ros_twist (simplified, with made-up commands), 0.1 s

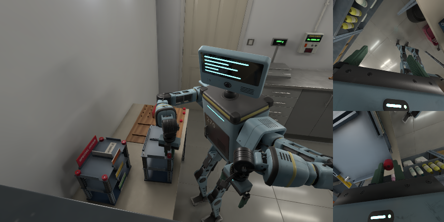R 437 59 263, 0 1 -100, -79 61 0, 26. L 286 392 317, 0 0 -100, 0 -100 0, 110. Base. Camera 694 672 1032, -30 -76 -58, -93 37 0

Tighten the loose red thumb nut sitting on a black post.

right_twist: {linear: {x: 0.000, y: 0.000, z: -0.010}, angular: {x: 0.00, y: -0.01, z: -0.52}}
right_gripper: {position: 0.000}
left_twist: {linear: {x: 0.000, y: 0.000, z: 0.000}, angular: {x: 0.00, y: 0.00, z: 0.00}}
left_gripper: {position: 0.110}
cmd_vel: {linear: {x: 0.000, y: 0.000}, angular: {z: 0.00}}
